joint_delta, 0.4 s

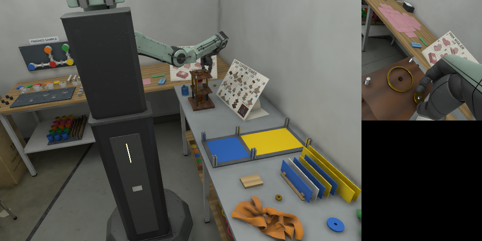R joints 65 52 48 37 -95 -79, 484 -560 259, 0 0 -100, 94 34 0, 7, tips 9 37 148, 27 73 150, 8 54 84, -13 51 75. Torso joints 726. Base. Camera -1051 -116 885, 83 -13 -54, -19 -98 -7

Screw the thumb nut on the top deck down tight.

R500499502499501503509t506494500i497506500m500500499r500500499 B500500500
